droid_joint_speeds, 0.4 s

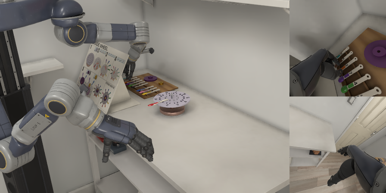R joints 2 42 -9 87 31 -92 -19, 568 -68 1009, 1 13 -99, 77 63 9, 96, tips 15 -12 123, 21 106 124, 4 106 125, -13 107 122, -28 104 102. L joints 71 77 111 53 49 44 -128, -93 718 845, -6 -16 -99, 93 -38 0, 5, tips 15 -32 124, 16 -61 126, 7 -44 74, -10 -40 66, -21 -39 60. Torso joints 616. Base. Camera 1067 -600 1496, -57 71 -41, 80 60 -7

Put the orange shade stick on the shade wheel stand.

[0.00, 0.00, 0.00, 0.00, 0.00, 0.00, 0.00, 0.00, 0.000, 0.000, 0.000, 0.000, 0.000, 0.000, 0.000, 0.000, 0.000, 0.000, 0.000, 0.000, 0.000, 0.000, 0.000, 0.03, -0.09, -0.01, -0.10, -0.01, 0.01, 0.10, 0.94, 0.000, 0.000, 0.000, 0.000, 0.000, 0.000, 0.000, 0.000, 0.000, 0.000, 0.000, 0.000, 0.000, 0.000, 0.000, 0.000, 0.000, 0.000, 0.000]
